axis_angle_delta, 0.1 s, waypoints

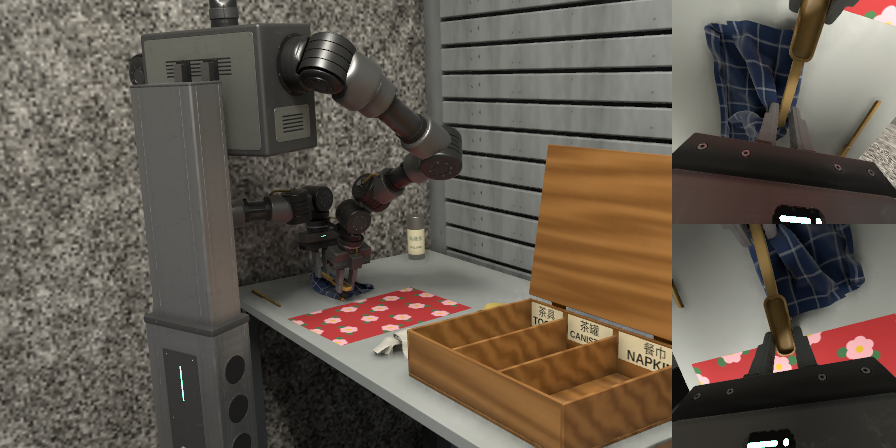R 369 -57 44, 12 27 -96, 91 -41 0, 25. L 416 52 59, 0 -3 -100, -93 37 -1, 16. Base. Camera -1256 -1229 639, 79 58 -21, 58 -81 -6

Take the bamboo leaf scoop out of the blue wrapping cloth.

right position: -0.3 -0.7 0.0; rotation: 0.28 -0.45 -0.85 0.4; gripper: 1.6
left position: 0.0 0.1 0.0; rotation: 0.11 0.89 -0.44 0.9; gripper: 1.6
base: 0.0 0.0 0.0
